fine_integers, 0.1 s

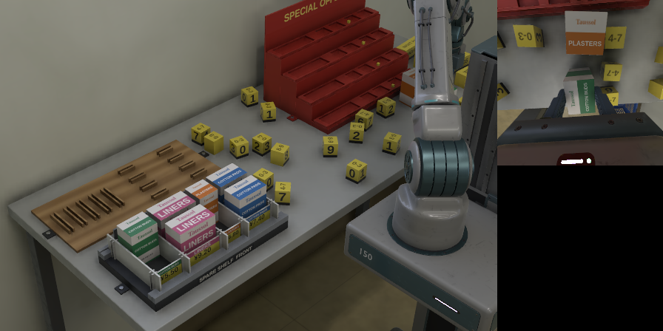R -445 -318 81, 0 -1 -100, -100 -2 0, 49. Base. Camera 1174 622 1115, -56 -59 -58, -72 69 0
-44513,-31760,8106,22417,-21978,104,4926,0,0,0

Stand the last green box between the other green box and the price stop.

-44522,-31757,8917,22415,-21976,103,4668,21,0,-2
